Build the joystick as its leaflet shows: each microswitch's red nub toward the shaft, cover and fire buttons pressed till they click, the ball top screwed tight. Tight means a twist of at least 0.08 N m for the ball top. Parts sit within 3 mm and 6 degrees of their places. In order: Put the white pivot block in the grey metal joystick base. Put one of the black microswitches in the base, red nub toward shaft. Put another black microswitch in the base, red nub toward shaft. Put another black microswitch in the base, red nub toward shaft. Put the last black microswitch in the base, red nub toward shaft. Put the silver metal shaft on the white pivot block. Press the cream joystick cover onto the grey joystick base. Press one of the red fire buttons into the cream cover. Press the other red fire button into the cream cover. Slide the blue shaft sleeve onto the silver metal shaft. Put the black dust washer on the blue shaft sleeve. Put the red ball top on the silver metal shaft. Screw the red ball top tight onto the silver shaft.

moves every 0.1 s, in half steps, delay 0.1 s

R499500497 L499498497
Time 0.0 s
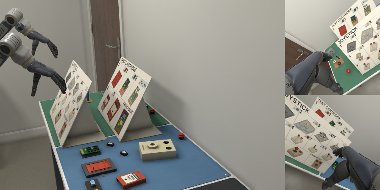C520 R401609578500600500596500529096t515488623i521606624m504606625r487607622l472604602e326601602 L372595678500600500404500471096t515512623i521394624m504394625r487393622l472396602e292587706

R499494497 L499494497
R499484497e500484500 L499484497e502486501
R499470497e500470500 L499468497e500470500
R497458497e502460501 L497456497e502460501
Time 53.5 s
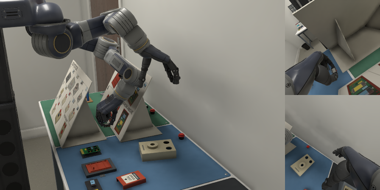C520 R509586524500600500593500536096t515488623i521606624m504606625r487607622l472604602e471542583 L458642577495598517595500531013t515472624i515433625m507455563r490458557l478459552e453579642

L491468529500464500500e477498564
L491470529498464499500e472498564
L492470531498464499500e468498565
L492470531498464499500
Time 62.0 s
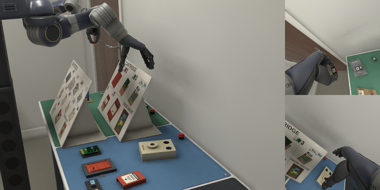C520 R490585573500600500593500536096t515488623i521606624m504606625r487607622l472604602e452542632 L431585726500600500429500429013t515472624i515433625m507455563r490458557l478459552e342549741

L501526486497526497500
L501540486497532497500
L504548489497536497500
L508550490497538497500e472542478
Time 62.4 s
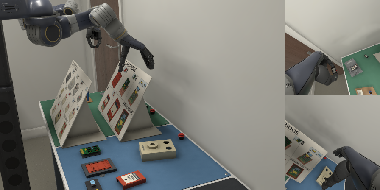C520 R490585573500600500593500536096t515488623i521606624m504606625r487607622l472604602e452542632 L432594724502600498415500448013t515472624i515433625m507455563r490458557l478459552e335559737

L509550493496538499500
L511550494496538499500
L514550497497536497500
L515548500497536497500
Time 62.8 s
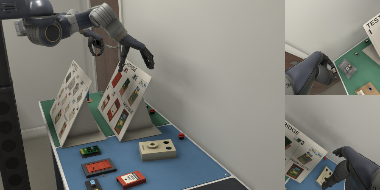C520 R490585573500600500593500536096t515488623i521606624m504606625r487607622l472604602e452542632 L435606723502600494403500475013t515472624i515433625m507455563r490458557l478459552e332567734

L515548500496538499500
L517548500496538499500
L519548501496536499500e525516508
L521548502496536500500
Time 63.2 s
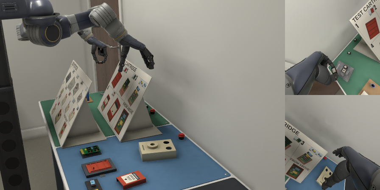C520 R490585573500600500593500536096t515488623i521606624m504606625r487607622l472604602e452542632 L439617723500600491400500503013t515472624i515433625m507455563r490458557l478459552e335572734

L522546504497538501500
L521546502498538499500
L521546502496538499500
L522546504496538500500
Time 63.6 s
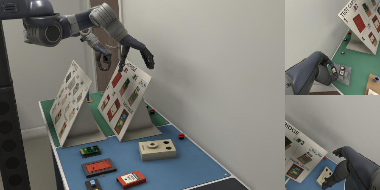C520 R490585573500600500593500536096t515488623i521606624m504606625r487607622l472604602e452542632 L444628724496599488405500532013t515472624i515433625m507455563r490458557l478459552e344577736

L523546507497536501500
L524546505497536501500
L524544505497538501500e569508510
L524544505499538502500
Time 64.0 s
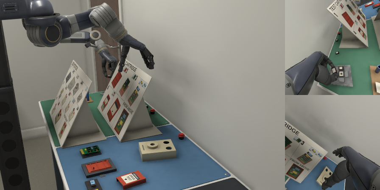C520 R490585573500600500593500536096t515488623i521606624m504606625r487607622l472604602e452542632 L449638726491599486418501557013t515472624i515433625m507455563r490458557l478459552e358581738

L523546507499536502500
L522546504499536502500
L518538503499532502500
L512530503499524502500
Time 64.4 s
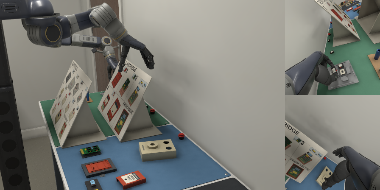C520 R490585573500600500593500536096t515488623i521606624m504606625r487607622l472604602e452542632 L454648727486598488436500577013t515472624i515433625m507455563r490458557l478459552e374583737

L506522500500516500500
L503518499500510500500
L500512500
L498506499
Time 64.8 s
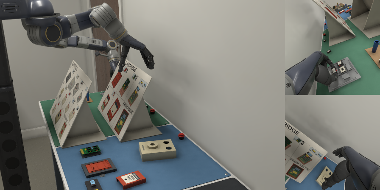C520 R490585573500600500593500536096t515488623i521606624m504606625r487607622l472604602e452542632 L455653728485598489443501582013t515472624i515433625m507455563r490458557l478459552e380584736

L499502497
hold
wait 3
L500498496
hold
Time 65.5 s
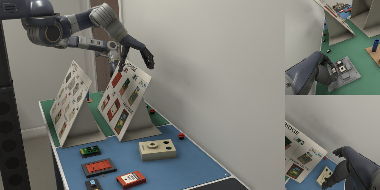C520 R490585573500600500593500536096t515488623i521606624m504606625r487607622l472604602e452542632 L455653728485598489443501582013t515472624i515433625m507455563r490458557l478459552e380584736

hold
L497498497
hold
L499498497
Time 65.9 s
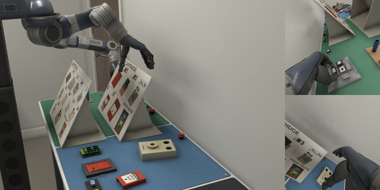C520 R490585573500600500593500536096t515488623i521606624m504606625r487607622l472604602e452542632 L455653727485598489443501582013t515472624i515433625m507455563r490458557l478459552e380584736

hold
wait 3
L497504497499502504500
L497510497500504506500
L497510497e517494500
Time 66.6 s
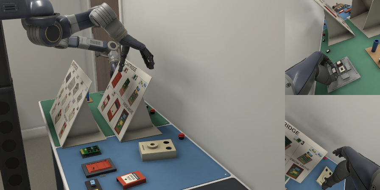C520 R490585573500600500593500536096t515488623i521606624m504606625r487607622l472604602e452542632 L455655727482598488444500583013t515472624i515433625m507455563r490458557l478459552e382584735

L499510497
L498508499
L499508497
L499504497
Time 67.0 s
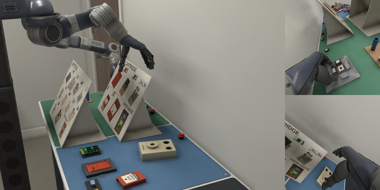C520 R490585573500600500593500536096t515488623i521606624m504606625r487607622l472604602e452542632 L455657727482598489444499583013t515472624i515433625m507455563r490458557l478459552e383584735

hold
hold
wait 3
L499500497t500496499i500503500
Lt500499500i500501500
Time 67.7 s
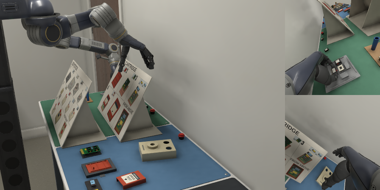C520 R490585573500600500593500536096t515488623i521606624m504606625r487607622l472604602e452542632 L455657727482598489444499583013t515472624i515433625m507455563r490458557l478459552e383584735

Lt500502500i500499500
L499498497t500503500i500497500
L498496499t500504500i500496500
L498490499t500506500i500494500m500501503r500500502l500500502
L499474497i500497500m500501506l501502503
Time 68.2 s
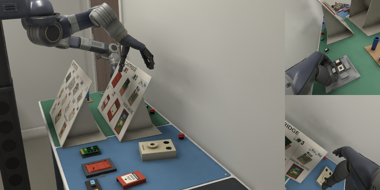C520 R490585573500600500593500536096t515488623i521606624m504606625r487607622l472604602e452542632 L455657727482598489444499583018t515476624i515429625m507455563r490458557l478459552e383584735

L502462490i500498500m500502507r500501506l501502503
L518468471m499500506r500500504l500501502
L538478448m499500505r500500504l500500502
L554486429r500500502l500500502e542496491
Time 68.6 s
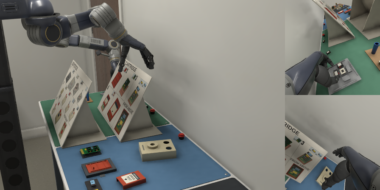C520 R490585573500600500593500536096t515488623i521606624m504606625r487607622l472604602e452542632 L458651723482598489444499583023t515480624i515427625m506457571r490459562l478460555e384583736

L561492417r500500502e553496487
L559496418r500500502l500500502e552500482
L554496425500502496500e548502483
L546496432504510484500r500501501l500500502
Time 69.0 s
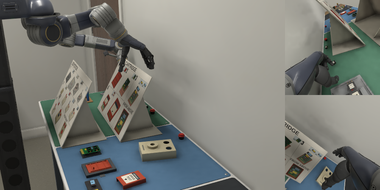C520 R490585573500600500593500536096t515488623i521606624m504606625r487607622l472604602e452542632 L471649706482598489445499583023t515480624i515426625m506457573r490459565l478460558e395582732

L540496438508518475500m500500501r500501501l501500501
L537498439507522471500
L540498438506522470500l501500501e520510482
L541500437504522469500e523510481
